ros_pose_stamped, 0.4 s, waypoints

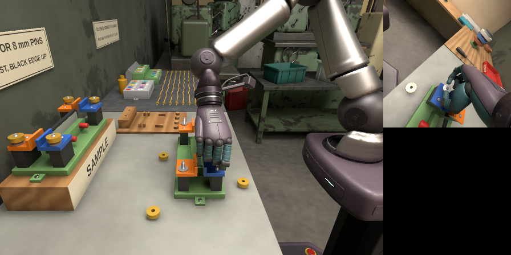R 427 76 89, 0 0 -100, -11 99 0, 9, tips 17 29 107, 18 62 108, 7 44 67, -10 41 60, -21 40 54. Base. Camera 502 531 408, -3 -90 -44, -100 2 1
pose: {position: {x: 0.4272, y: 0.0761, z: 0.0889}, orientation: {x: -0.054, y: 0.999, z: 0.000, w: 0.001}}
gripper: {position: 0.0088}
thumb: {thumb_x: 0.0170, thumb_y: 0.0291, thumb_z: 0.1070}
index: {index_x: 0.0182, index_y: 0.0619, index_z: 0.1080}
middle: {middle_x: 0.0066, middle_y: 0.0440, middle_z: 0.0671}
ring: {ring_x: -0.0100, ring_y: 0.0414, ring_z: 0.0599}
little: {little_x: -0.0212, little_y: 0.0402, little_z: 0.0543}
base: {forward: 0.0000, left: 0.0000, turn_left: 0.000}

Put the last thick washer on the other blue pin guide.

pose: {position: {x: 0.4271, y: 0.0762, z: 0.0819}, orientation: {x: -0.053, y: 0.999, z: 0.000, w: 0.001}}
gripper: {position: 0.0055}
thumb: {thumb_x: 0.0171, thumb_y: 0.0305, thumb_z: 0.1051}
index: {index_x: 0.0188, index_y: 0.0581, index_z: 0.1063}
middle: {middle_x: 0.0066, middle_y: 0.0440, middle_z: 0.0672}
ring: {ring_x: -0.0102, ring_y: 0.0414, ring_z: 0.0598}
little: {little_x: -0.0207, little_y: 0.0403, little_z: 0.0544}
base: {forward: -0.0001, left: 0.0000, turn_left: 0.000}
